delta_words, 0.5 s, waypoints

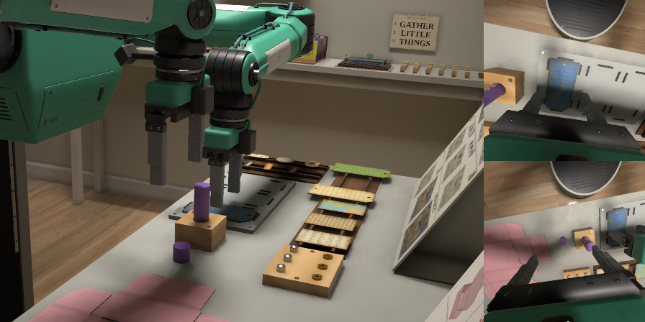R -78 255 819, 0 100 0, 33 0 94, 110. L -12 357 992, 0 100 0, 34 0 94, 71. Base. Camera 393, 1 29 96, 100 -5 0

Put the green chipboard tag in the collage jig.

R right 1 away 1 tipaway 0 L right 145 up 7 away 129 tipaway 0 B500500500
